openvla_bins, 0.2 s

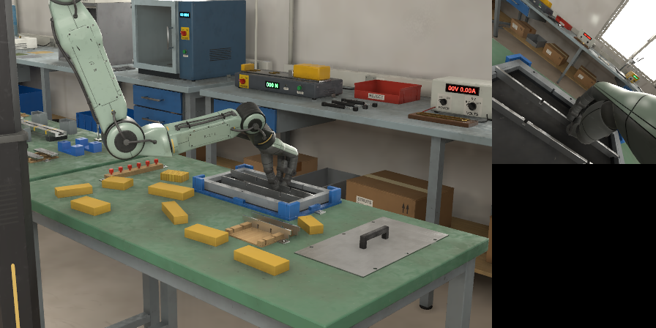R 93 59 2069, 4 95 32, 70 -25 67, 0, tips 19 48 148, 30 65 149, 8 66 149, -14 52 67. Base. Camera 624, 0 -97 -26

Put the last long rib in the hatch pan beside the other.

128 127 127 126 128 128 0 128 128 128 128 128 128 128 128 128 128 128 128 128 128 128
